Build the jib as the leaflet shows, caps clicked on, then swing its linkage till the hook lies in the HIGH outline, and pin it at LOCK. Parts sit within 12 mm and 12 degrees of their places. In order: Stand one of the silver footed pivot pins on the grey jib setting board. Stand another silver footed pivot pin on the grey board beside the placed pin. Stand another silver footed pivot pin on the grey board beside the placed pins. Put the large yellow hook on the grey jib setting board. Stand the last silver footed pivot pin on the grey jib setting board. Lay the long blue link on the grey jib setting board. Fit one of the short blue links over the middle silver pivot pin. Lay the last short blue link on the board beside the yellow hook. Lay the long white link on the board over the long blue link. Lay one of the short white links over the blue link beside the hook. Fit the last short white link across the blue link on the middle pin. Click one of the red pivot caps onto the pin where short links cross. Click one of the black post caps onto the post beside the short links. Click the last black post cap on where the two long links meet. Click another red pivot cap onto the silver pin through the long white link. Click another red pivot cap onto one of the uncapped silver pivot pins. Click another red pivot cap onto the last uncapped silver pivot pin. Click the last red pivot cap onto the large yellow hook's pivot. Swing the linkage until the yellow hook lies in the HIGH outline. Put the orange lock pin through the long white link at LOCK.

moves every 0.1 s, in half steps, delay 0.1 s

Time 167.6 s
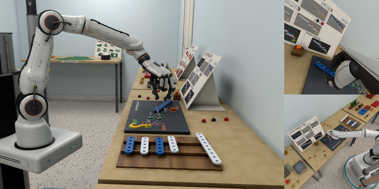C514 R527582571505600498590495457029t522541677i534591678m509591678r486557589l469556580e404493533

R499516502r499500503l500500502
R498512499l500501502
R498510499
R498504499
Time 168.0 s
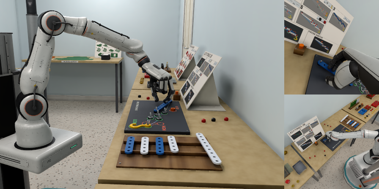C514 R527585572505600498590495458029t522541677i534591678m509591677r486557593l470555584e405494534

R497494500
R497482500i500502501m500501501
R498472499
R497478497i499500500
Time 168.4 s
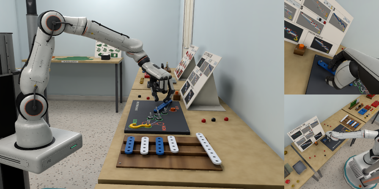C514 R527584572504600498590495457029t522541677i534591678m509591678r485557594l469555584e404494534

R497492497i500499500
hold
hold
R494492482t500502500i500499500m500498500
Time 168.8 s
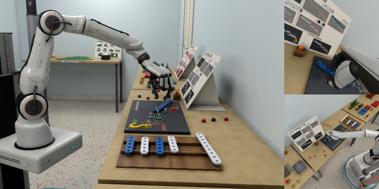C514 R527582572504600498590495457029t521541677i534591678m509592678r485557594l469555584e404494533

R488486458500498500500
R480486431500494500500
R473492409500492500500
R469498400500492500500
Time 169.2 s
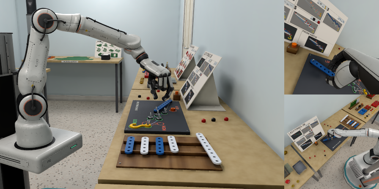C514 R524580562504600499592496460026t522543677i534591678m509590678r485557594l469555584e399492529

R467498396500492500500
R470498399500492500500
R470498396500492500500
R469498398499492502500
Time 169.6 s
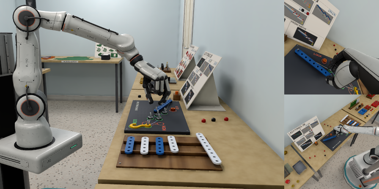C514 R518580542504600499594496466026t522543677i534591678m509590678r485557594l469555584e386490522

R469498398497492500500
R469498395497492500500
R469498398497492500500
R467498396497492500500
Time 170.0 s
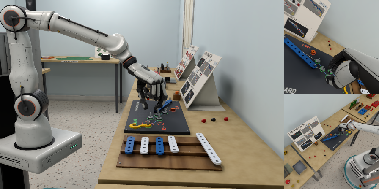C514 R511580518504600500596496473026t522543677i534591678m509590678r485557594l469555584e375490521

R469500398500492500500
R470500396499492502500
R470500396497492500500
R469498395497492500500
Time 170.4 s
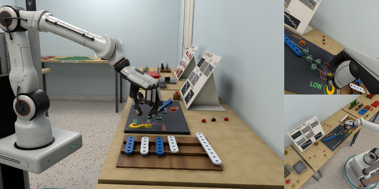C514 R504580495504600500598496479026t522543677i534591678m509590678r485557594l469555584e371491524

R467498396497492500500
R470500396497490500500
R470500399499490502500
R470500399499492502500
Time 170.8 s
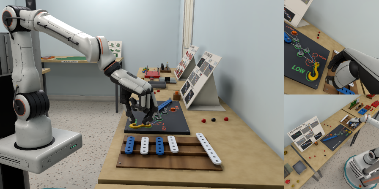C514 R498579476505600500599495485026t522543677i534591678m509590678r485557594l469555584e375490526

R470500399497492503500
R470500399497492503500
R474502407497492500500
R480508434
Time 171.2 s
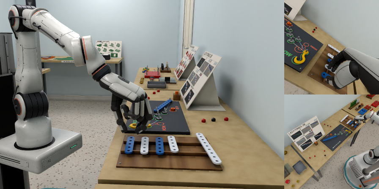C514 R491579451505600500600496493026t522543677i534591678m509590678r485557594l469555584e383490520

R485514459499498502500
R493510484499498502500
R498502496
hold
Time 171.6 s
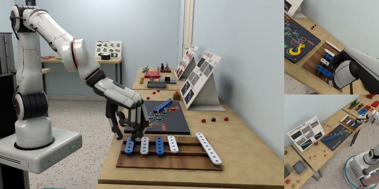C514 R488582443505600500600495495026t522543677i534591678m509590678r485557594l469555584e387490515

hold
hold
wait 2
R500500503
hold
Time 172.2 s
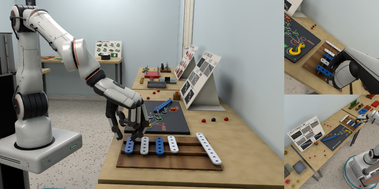C514 R488582443504600500600496495026t522543677i534591678m509590678r485557594l469555584e387490515

R499498502
hold
R500500500
R507512501
R515522504
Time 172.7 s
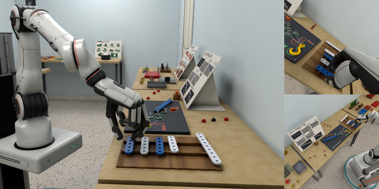C514 R489582444504600500600496495026t522543677i534591678m509590678r485557594l469555584e387490515

R512526505
R506522502
R502520501
R500518500
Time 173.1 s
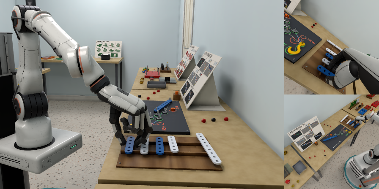C514 R491587444504600500600496495026t522543677i534591678m509590678r485557594l469555584e389491513

R497512500500502500500
hold
Rt500505500i500494500m500494500
Rt500505500
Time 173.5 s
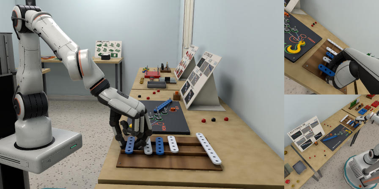C514 R491589444504600500600496494025t522544677i534590678m509590678r485557594l469555584e390491513

Rt500506500i500493500m500494500
R500504500t500504499i500498499m500498499
Rt500509497i499496498m500496498r500500498l501500498
Rt501514496i499494498m500495497r500500496l501501496
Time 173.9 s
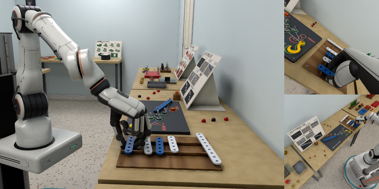C514 R491589444504600500600496494021t522544678i534586679m509586679r485557594l469555584e390491513

Rt501516495i499494498m499494497
Rt501515496i499493498m499494497r500500496l501501496
Rr500500496l501501497
Rr500501496l501501497
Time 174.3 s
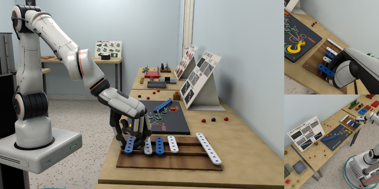C514 R491589444504600500600496494019t521545677i534586678m509586678r486557589l470557580e390491513

Rr500501496l500501497
R500492500
R500472500r500501496l500501497
R502452507
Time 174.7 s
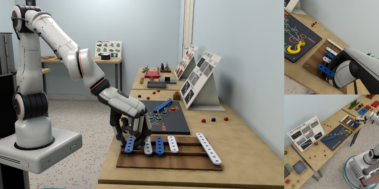C514 R491588444504600500600496494019t521546677i534586678m509586678r486558585l469558576e390491513

R505446522500504500500r500501496l500501497
R514460546500512500500
R526480574500518500500r500502498l500501498
R532496590500522500500
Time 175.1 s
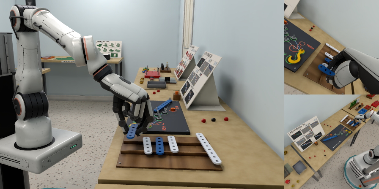C514 R494579451504600500599496488019t521546677i534586678m509586678r486559581l469559573e386490518

R532500592498522499500
R532498590498520499500r499501499
R528498584501520498500
R528498581501520498500
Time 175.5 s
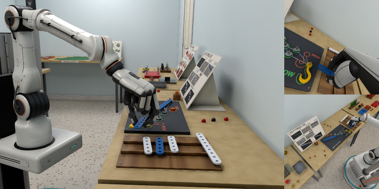C514 R501579471504600498596496472019t521546677i534586678m509586678r486561580l469560572e378490524

R526498580501520498500
R528498579501518498500
R530500586503520500500
R532500590503522500500
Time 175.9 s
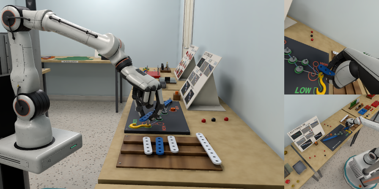C514 R507579488504600497591496458019t521546677i534586678m509586678r485561580l469560572e375490523

R533498594501522498500
R535498595501522498500
R533500591503522500500
R532500590503522500500
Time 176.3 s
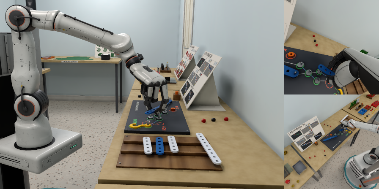C514 R515579508504600497582495443019t521546677i534586678m509586678r485561580l469560572e380490521

R526500574502518501500
R517500554502512501500
R510500532502506501500
R502498513501502498500
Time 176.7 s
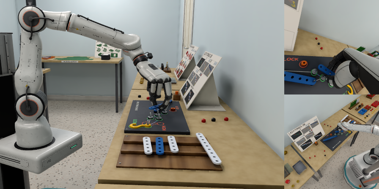C514 R520579523503600497575495433019t521546677i534586678m509586678r485561580l469560572e391490523

R500498500
hold
R498498499502500501500
R497498497
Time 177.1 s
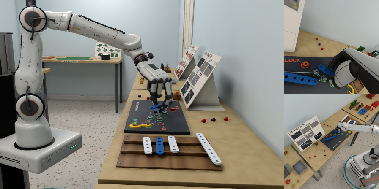C514 R521579524504600497574495433019t521546677i534586678m509586678r485561580l469560572e392491523

R497502497
R493512502
R489518507500502500500
R490518505
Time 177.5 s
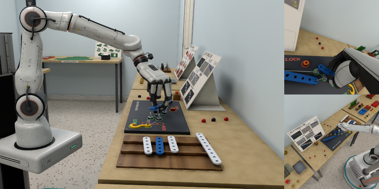C514 R520581525503600497574496433019t521546677i534586678m509586678r485561580l469560572e392491523

R496514502
R497510500
R498510499
R498512499
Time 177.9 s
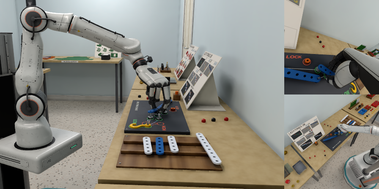C514 R519584525503600497574496432019t521546677i534586678m509586678r485561580l469560572e392491524

R498516499
R496518499
R496516499t501510498i499495499m500496499
R498508499t500503500i500498500m500499500
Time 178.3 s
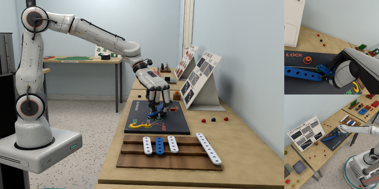C514 R519588525503600497574496432019t521546677i534586678m509586678r485561580l469560572e393491524

Rt500499500i500501500m500501500
Rt500498500i500501500
Rt500497499i500502499m500501499
Ri500502500m500502500
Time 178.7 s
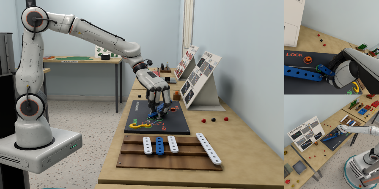C514 R519588525503600498574496432022t521545677i534588679m509588678r485561580l469560572e394491524

Rt501494500i500504499m500504499
Rt501494501i500503500
Rt501493501m500502500
Rt501493501
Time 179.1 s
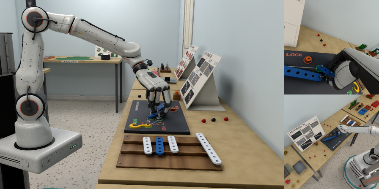C514 R519588525503600497574496432027t521543676i534591678m509592677r485561580l469560572e394491524

Rr501500500l499500500
Rt500493502
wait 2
Rr499500500l501500500
R496500499t500500501i499498500m500498500r499496514l503496513
R495482496t500503499i499497499m500498499l503496512
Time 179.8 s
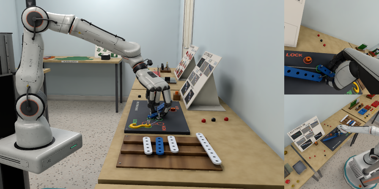C514 R519588525503600498574496432031t521540677i534592678m509592678r486561580l468560572e394491524

R496460489498498499500t500510498i499495499m500496499r500498508l502498507
R496448465498496499500t500503499i500501500m500499500r500500503l500500503
R495456441500492500500i500501501m500501501
R494476427500482500500
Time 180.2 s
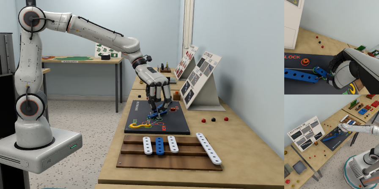C514 R519581522503600497575495434021t522546676i533588677m509589677r486557591l470556583e390490523

R494492421500476500500m500501500
R491498409500474500500
R491498403500476500500
R491498396498476499500
